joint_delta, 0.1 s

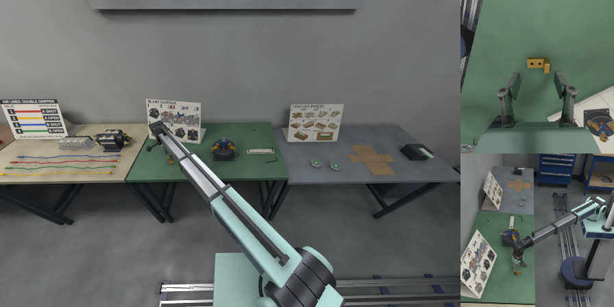R joints -40 88 210 210 0 -88 91, 728 561 67, 0 0 -100, 78 62 0, 63. Torso joints 691. Base. Head -1 47. Camera 35 169 821, 68 -1 -73, -2 -100 0

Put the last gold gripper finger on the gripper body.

R496497501501502505504500 B500500500 E501500
